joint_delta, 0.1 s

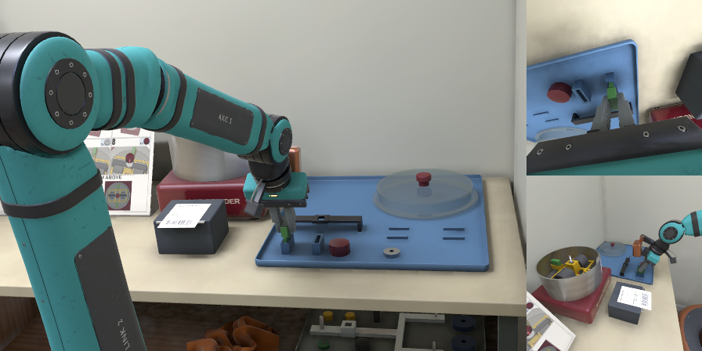R joints 35 -11 128 7 40 -15, 502 -291 816, 36 -16 -92, 41 91 0, 13. Camera -726 -94 1369, 93 -13 -34, -17 -98 -11

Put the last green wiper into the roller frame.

R499498497499505502487
